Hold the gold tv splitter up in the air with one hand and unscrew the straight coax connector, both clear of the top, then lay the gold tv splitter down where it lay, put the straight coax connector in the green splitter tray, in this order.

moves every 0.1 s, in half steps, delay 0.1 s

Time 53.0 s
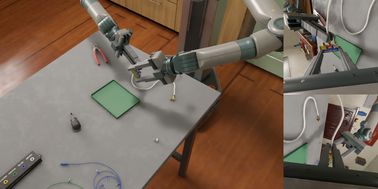C549 R501723483555531422532406486011e428699613 L493723473430565530560576474054e623661468

R499500503522500549500 L503498501477498449500
R499500503520500550500 L502498499477498449500
R499500503520500550500 L502500499478498451500
R496500501520500550500 L502498499478498451500
R496500501520498550500 L504498499478498451500e390422519
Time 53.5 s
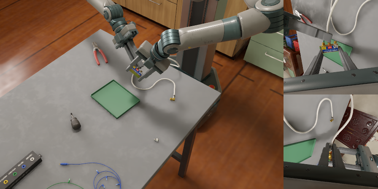C549 R500724483538558429562426473011e427684603 L494723473458589519581546465054e606642468

R497500503520498550500 L504498499478498451500
R495500504520498548500 L502498499478498451500
R496498506520500548500 L502496499478500451500
R497498510520500548500 L502496499476500451500
R498498511516500539500 L502496499482500462500
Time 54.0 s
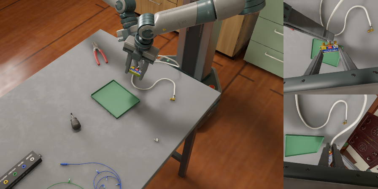C549 R500724483515578439582456464011e434667590 L494724473491599505591511460054e583629474

L502496499
R501498508
hold
hold
hold
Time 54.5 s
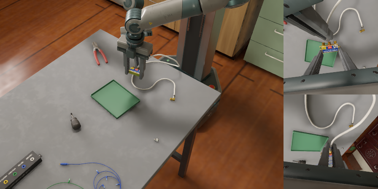C549 R500724484510580441585462463011e436662587 L494723472497600502592504460054e577627476

R503498508
R505498515
R510498522 L498498501
R512498528e491494505 L498498494
R513498529e496496506 L504502477498504501500
R508498529502500499500 L514504461497512499500e507526489
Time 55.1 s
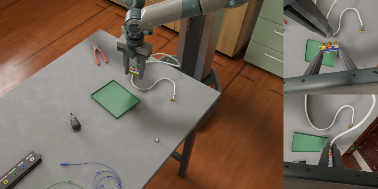C549 R501724487510580441585462463011e435662588 L494724471497600502592504460054e577628476

R495504515507508495500 L525510446497524499500e518532485
R480508499514518491500 L538516440497536499500e525536482
R467512484519526487500 L546520439497544499500e532534482
R460512478521532486500 L550520439497548499500e534532483
R455512476521534486500 L554522442497550499500e534534483
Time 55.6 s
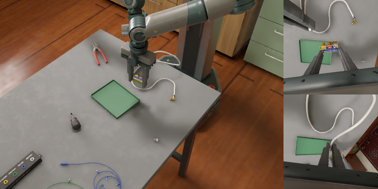C549 R498726487508585447577461450011e436662587 L501727459497600501580502439054e583633473

R453512475519536487500 L554524444497552499500e534536483
R453510475519536487500 L554524444497552499500e531534485
R453512475519536489500 L554526444497550499500e531532487
R453510475519536489500 L553530447499550498500e528536488
R453510477520538491500 L556532448497550499500e528536488
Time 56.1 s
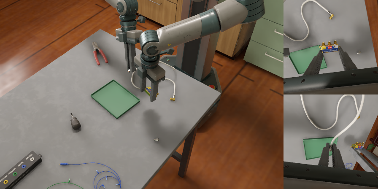C549 R489729482505590457561463430011e440662582 L511732448498600501556501417054e591639470

R453510475518538491500 L554534449497550499500e524536489
R455510476519538493500 L553538451497550499500e524536491
R453510475517538494500 L551540452497550499500e518536491
R453510475517538494500 L549544454499550496500
R453512475517538494500 L546552458499548496500
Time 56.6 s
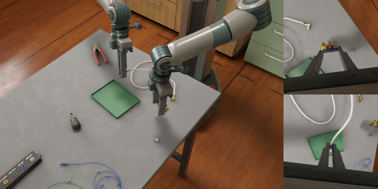C549 R480731476501595469538471412011e447662575 L521740438499600500524500403054e597645468

R453514477518540496500 L542556463499542498500
R455518476516540496500 L534558471498530501500
R456520478516540498500 L527554480498516501500
R462528482515540501500 L515544488
R468532488515538501500 L509534497
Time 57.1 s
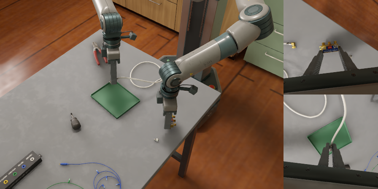C549 R470736470497598483509483402011e459664567 L529753430500600500501500400054e600653467

R479526495511528500500
L501508502
hold
hold
hold
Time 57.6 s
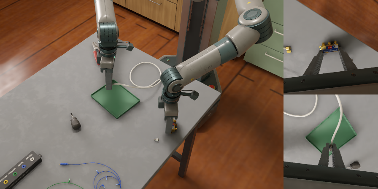C549 R467739469495599488496488401011e465666563 L529755430500600500501500400054e599655467

hold
L501498504500500500522
hold
hold
hold
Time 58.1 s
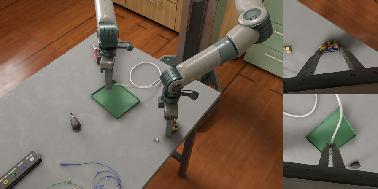C549 R467740469495599488497488401011e465666563 L529755430500600500501500400076e600655467

R499510504 L501484502
R499538504 L501462502e496482501
R501558504 L508434504e507466502
R501564504 L519410506e525452504
R499556504 L533396509
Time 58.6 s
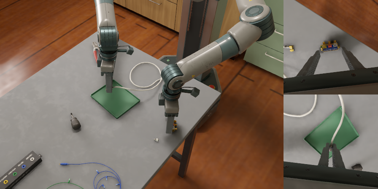C549 R467748469495599488496488401011e467670562 L531745430500600500501500400076e602650467

R499540504 L549390512
R500528506 L557394511
L555404512
R501504504500500500516 L544424510
L526454508
